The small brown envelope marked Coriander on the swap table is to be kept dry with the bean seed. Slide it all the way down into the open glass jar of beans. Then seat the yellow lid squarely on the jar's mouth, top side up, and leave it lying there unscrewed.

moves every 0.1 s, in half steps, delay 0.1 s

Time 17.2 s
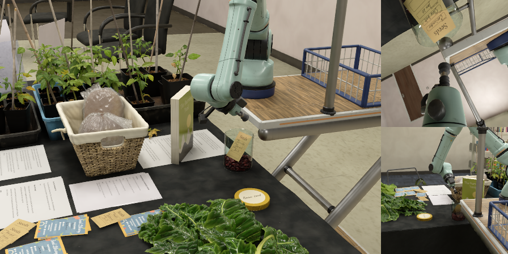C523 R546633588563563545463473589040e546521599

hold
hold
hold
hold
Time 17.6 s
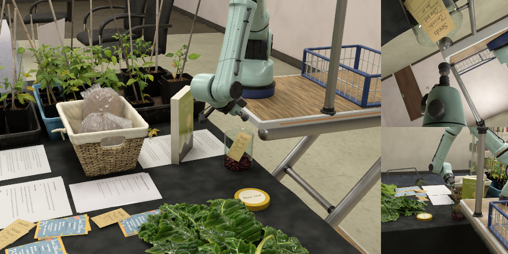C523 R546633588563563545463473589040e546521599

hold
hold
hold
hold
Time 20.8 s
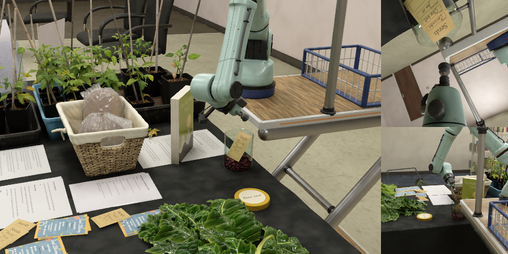C523 R546633588563563545463473589040e546521599

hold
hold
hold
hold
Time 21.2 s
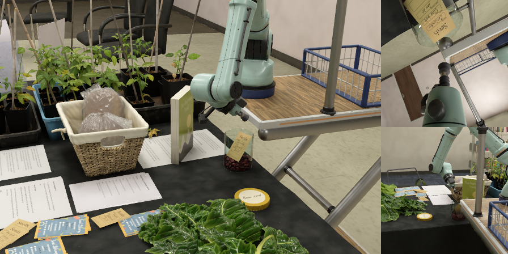C523 R546633588563563545463473589040e546521599

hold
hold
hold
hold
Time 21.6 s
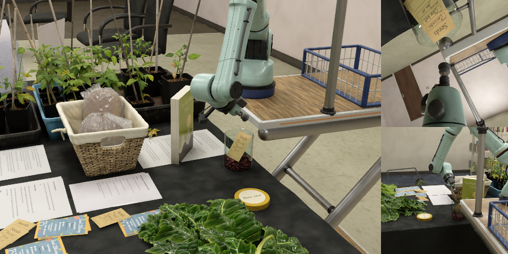C523 R546633588563563545463473589040e546521599

R502498489495500505500
R502496473489500510500
R503494455482502517500
R504496439477506522500
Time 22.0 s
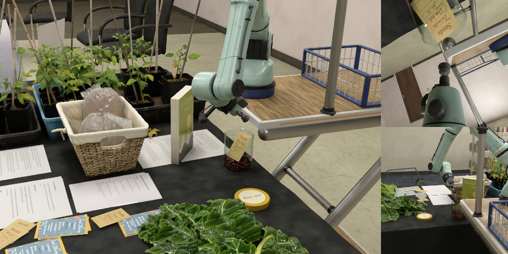C523 R546633585561567543464475590040e548520600

R505498430474506524500
R505500428472504527500e540488508
R505504428472506527500
R505508428472506527500
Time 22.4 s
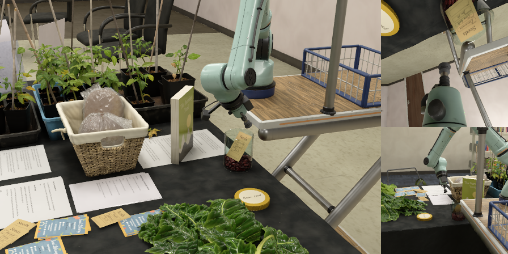C523 R547633568546586524472489595040e556516603

R505516430472506527500
R506522434472506527500
R504532439472504527500
R503540445472504527500
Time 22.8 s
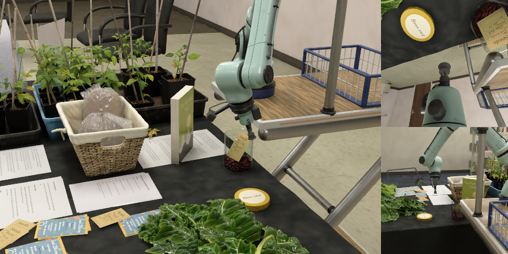C523 R547637554531595506476502597040e562517602

R505550453472506527500
R504558463472506527500
R502566475474504526500
R501568484475504524500
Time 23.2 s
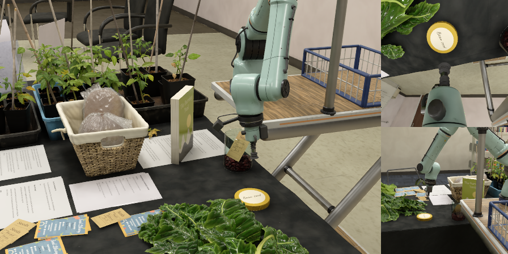C523 R548648543511598485478517596040e570523597

R501556492482504517500
R502540498489502510500
R502520502
hold
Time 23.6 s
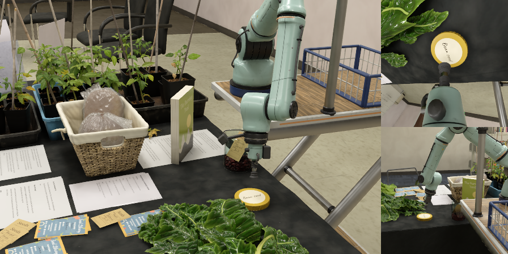C523 R548660540498596472477527594040e573531591

hold
hold
hold
hold
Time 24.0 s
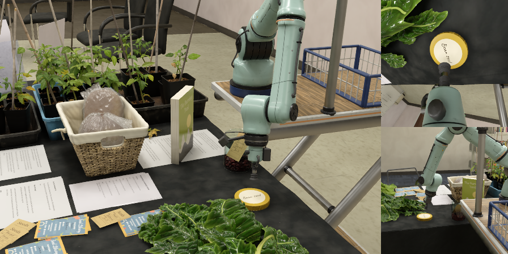C523 R548661540497596471477527594040e573531590

hold
hold
hold
R500510498506500499460
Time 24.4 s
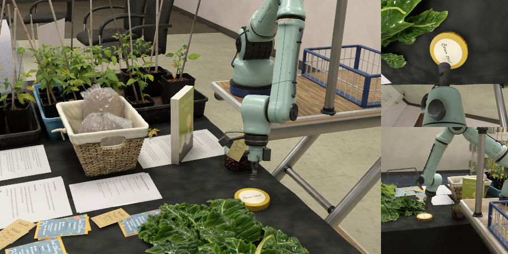C523 R548661540497596471477527594040e573531590

R499524494512500498500
R497540492520500499500
R499548492522500499500
R499544496516500499500
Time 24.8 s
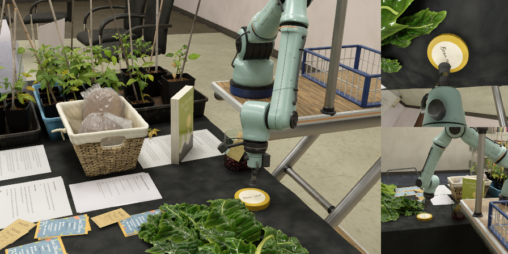C523 R548668539498598483478517596000e577541584

R500532500508500499500
R502518502
R500508502
R501504504
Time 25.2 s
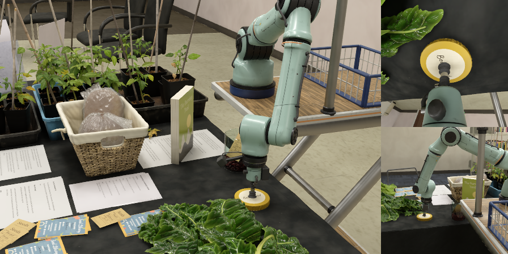C523 R547674538499599488478511597000e578545582

hold
hold
hold
hold
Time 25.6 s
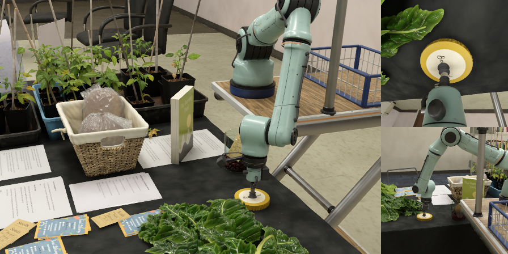C523 R547674538500599489478511597000e577546582

R501486506
R501466508
R500436512496502503500
R500412522496504503500
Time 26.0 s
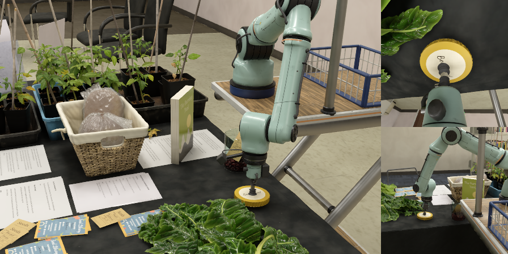C523 R547669539499599488478512597000e579539586

R498402537496504501500
R496406551494504501500
R495418568494506501500
R495430582494506501500
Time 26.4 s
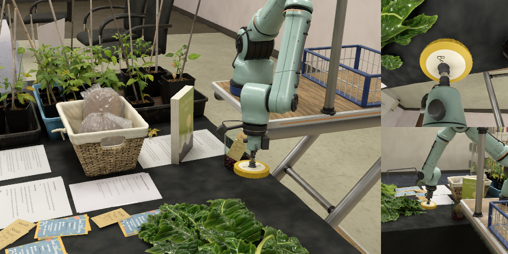C523 R547649548498599483481516597000e580521600

R492444592494506501500
R494458600492506501500
R494474604492506501500
R493486606494506501500
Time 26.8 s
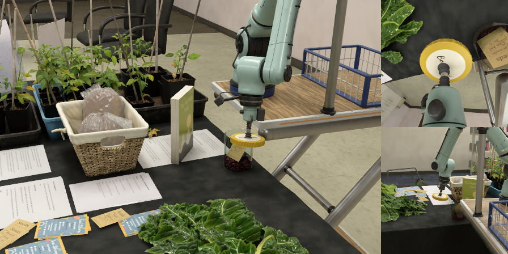C523 R545639566496598479485521597000e576510612

R492496605494506501500
R493504596494506501500
R493506572
R497504545498502500500
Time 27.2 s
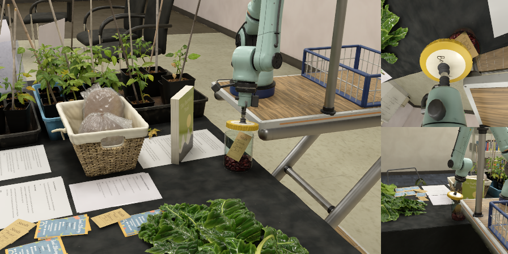C523 R543638591494596474489526596000e561501624

R500502522
hold
hold
hold
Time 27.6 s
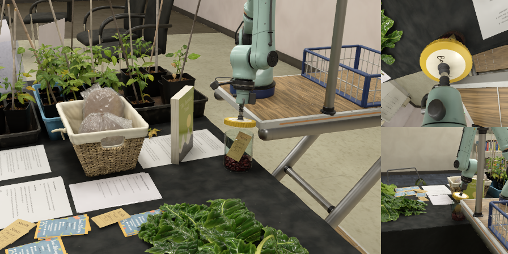C523 R543638595494596473490526596000e558500625

hold
hold
R502500498
hold
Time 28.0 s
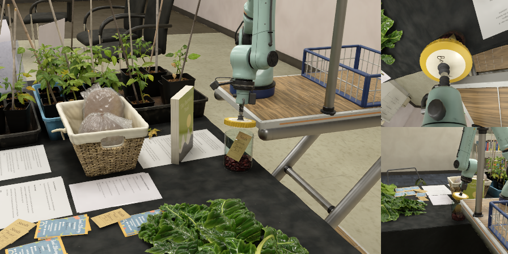C523 R543638595494596473490526596000e558500625

R502500500
hold
hold
hold
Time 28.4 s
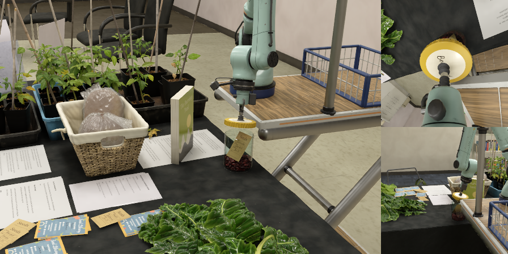C523 R543638595494596473490526596000e557500625

hold
hold
hold
hold
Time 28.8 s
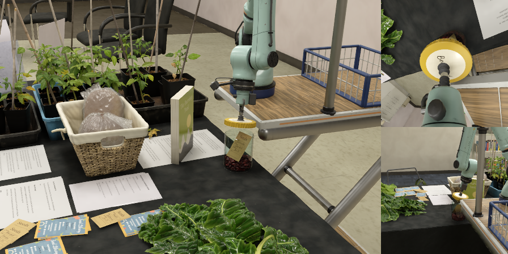C523 R543638595494596473490526596000e557500625

R500506500500500498500
R502514498502500498500
R501520496503500495500
R501520496
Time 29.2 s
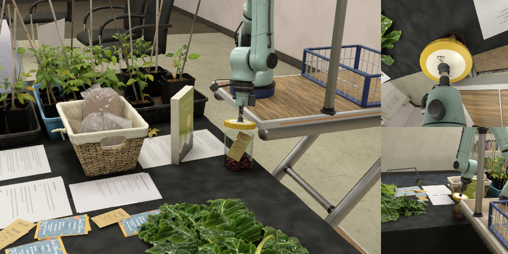C523 R543640595495596474490526596000e555501623

R500516498
R500512498
R499508494502500500500
R499502492504500499500
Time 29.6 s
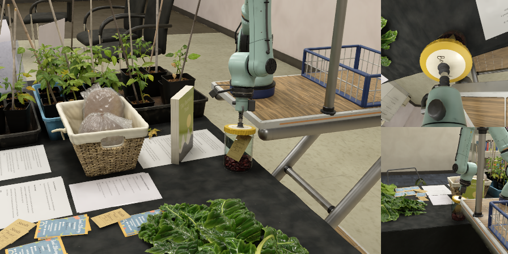C523 R542644594496597475491525596000e551504619

R501500492508500499500
R501502492510500498500
R499506494515500496500
R499510494521500495500
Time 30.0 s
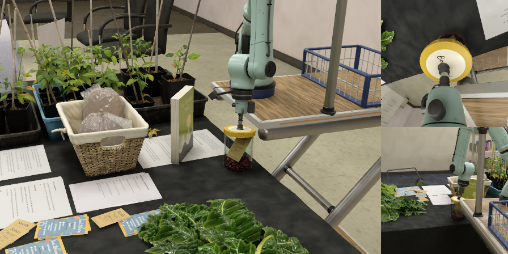C523 R542645592497598480491520598000e557506616

R499512496518500497500
R500512500512500498500
R500508502
hold
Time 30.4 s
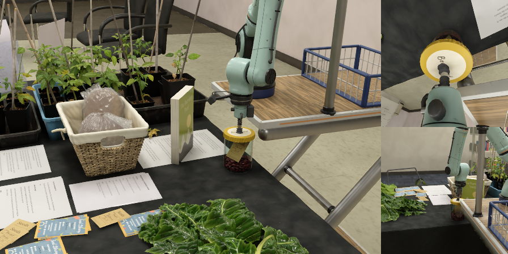C523 R542647591501600493491507599000e566510610

hold
hold
R502502502
hold
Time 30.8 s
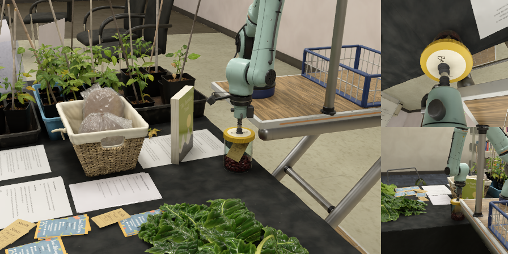C523 R542647591501600493491507599000e566510610

hold
R502502502500500500530
hold
hold
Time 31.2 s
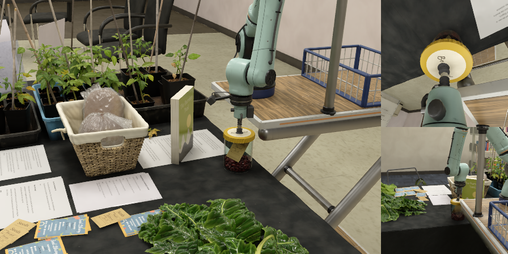C523 R542648591501600494491506599000e566510610

hold
hold
hold
hold
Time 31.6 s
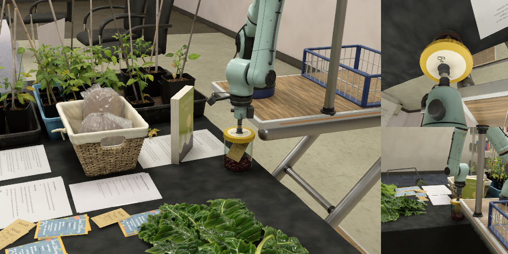C523 R542648591501600494491506599040e566510610

R502492502
R503480504496500501500
R503458508490500504500
R504434512483500507500
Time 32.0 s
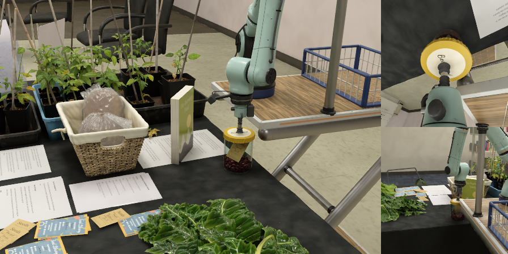C523 R542645592500600492491508599040e567506615

R504418515475500508500
R505416519471500509500
R505436519475500508500
R504458514485500506500e516478562
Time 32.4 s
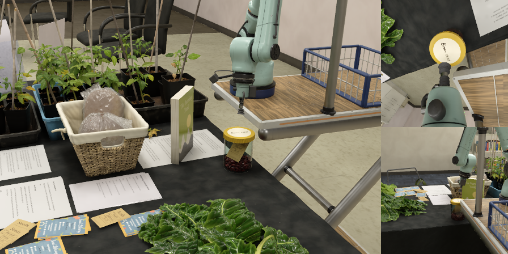C523 R543630594495597475490524597040e569496634

R501480506492500503500e517492528
R502494502e507498505
Re502500500
hold
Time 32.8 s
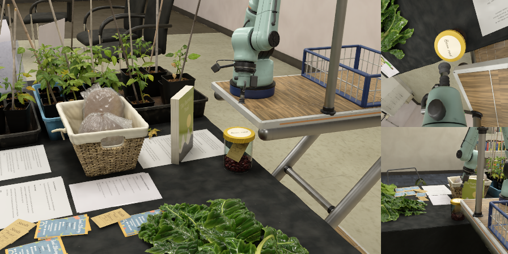C523 R543624596493594468489531594040e571493643

hold
hold
hold
hold
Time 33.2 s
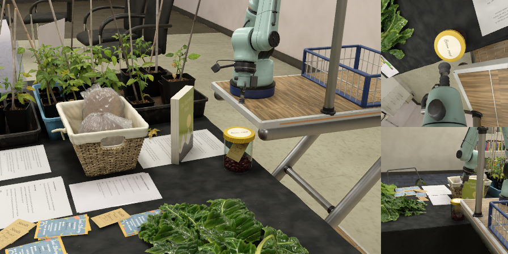C523 R543624596493595468490531594040e571493643

hold
hold
hold
hold
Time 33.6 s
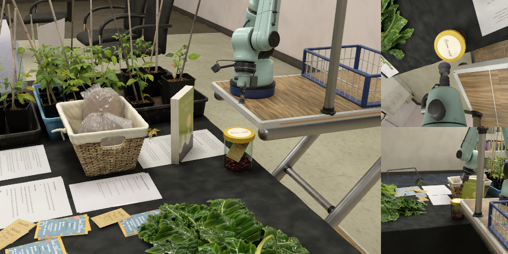C523 R543624596493595468490531594040e571493643

hold
hold
hold
hold
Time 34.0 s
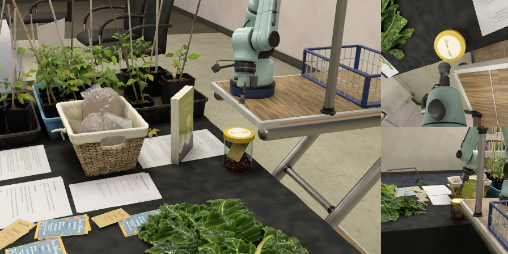C523 R543624596493595468490531594040e571493643

hold
hold
hold
hold
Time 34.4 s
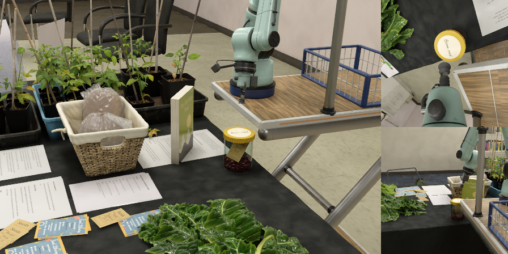C523 R543624596493595468490531594040e571493643

hold
hold
hold
hold
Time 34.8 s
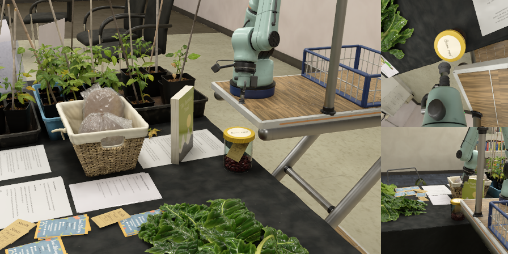C523 R543624596493595468490531594040e571493643

done
